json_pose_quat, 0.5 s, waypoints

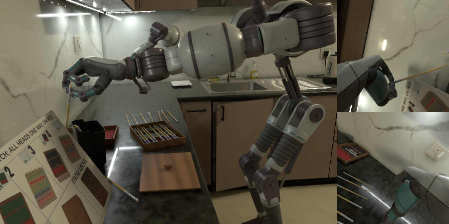R 676 -332 1066, 0 0 -100, 100 0 0, 119, tips 21 -14 152, 30 130 154, 6 130 154. L 955 570 1131, 74 46 -49, -67 49 -55, 0, tips 25 -48 133, 27 -68 135, 9 -55 85. Base. Camera 814 1361 1284, -16 -95 -28, -98 18 -4
{"right": {"position": [0.676, -0.332, 1.066], "rotation": [0.000, 0.707, 0.707, -0.001], "gripper": 0.119, "thumb": [0.021, -0.014, 0.152], "index": [0.030, 0.130, 0.154], "middle": [0.006, 0.130, 0.154]}, "left": {"position": [0.955, 0.570, 1.131], "rotation": [0.505, -0.503, 0.701, -0.033], "gripper": 0.000, "thumb": [0.025, -0.048, 0.133], "index": [0.027, -0.068, 0.135], "middle": [0.009, -0.055, 0.085]}, "base": [0.000, 0.000, 0.000]}

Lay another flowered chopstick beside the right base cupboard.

{"right": {"middle": [0.006, 0.130, 0.155]}, "left": {"position": [0.959, 0.599, 1.161], "rotation": [0.503, -0.505, 0.701, -0.031], "thumb": [0.025, -0.050, 0.132], "index": [0.028, -0.065, 0.134], "middle": [0.009, -0.055, 0.083]}}
